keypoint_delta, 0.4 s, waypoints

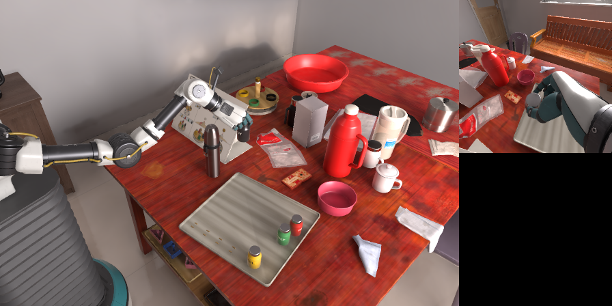R 50 736 1062, 35 81 47, 80 1 -60, 19, tips 15 23 124, 16 70 125, 7 45 63, -10 42 56, -22 41 51. Base. Camera 1124, 0 64 77, 100 0 0

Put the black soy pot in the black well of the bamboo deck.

R499499501513501490489501509t502519496i502482495m500500500r500500500l501499500 B542623441
